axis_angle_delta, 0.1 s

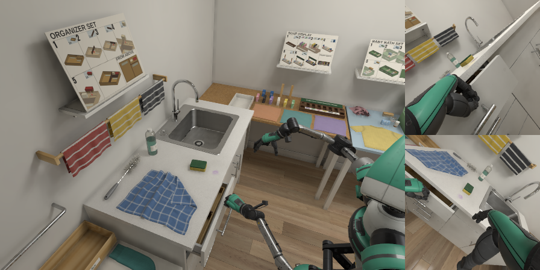R 556 -319 298, 0 1 -100, 99 11 0, 96, tips 15 -12 123, 23 106 124, 6 104 125, -10 40 66, -22 39 59. L 669 -63 82, 44 -23 -87, -76 42 -50, 0, tips 15 -41 124, 24 -50 125, 6 -49 124, -10 -41 60, -21 -40 54. Base. Camera 486 764 1164, 31 -74 -59, -92 -40 1

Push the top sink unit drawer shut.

right position: 0.1 0.1 0.0; thumb: 0.0 0.0 0.0; index: 0.0 0.0 0.0; middle: -0.1 0.2 0.1; ring: 0.0 0.0 -0.1; little: 0.0 0.0 0.0
left position: 0.2 0.2 0.0; rotation: -0.12 0.75 0.65 0.3; thumb: 0.0 -0.4 -0.1; index: -0.1 0.2 -0.1; middle: 0.0 -0.1 0.0; ring: 0.0 0.0 0.0; little: 0.1 0.1 0.1
base: 0.0 0.0 0.0
